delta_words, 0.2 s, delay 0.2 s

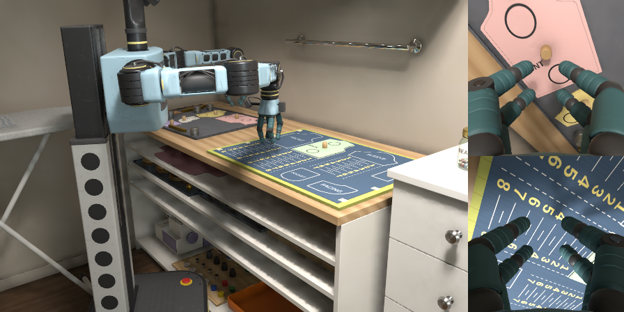R 108 419 1495, 0 100 0, 43 0 90, 32, tips 19 -24 131, 19 24 131, -19 24 131, -19 -24 131. L -6 420 2131, 0 100 6, -99 1 -15, 26, tips 19 21 131, 19 -21 131, -19 -20 131, -19 20 131. Base. Camera 506, -1 31 95, 100 4 0

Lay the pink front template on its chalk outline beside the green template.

R right 0 close 1i500500500m500500500r500500500 L down 51 away 7 close 9t500495500i500505500m500505500r500495500
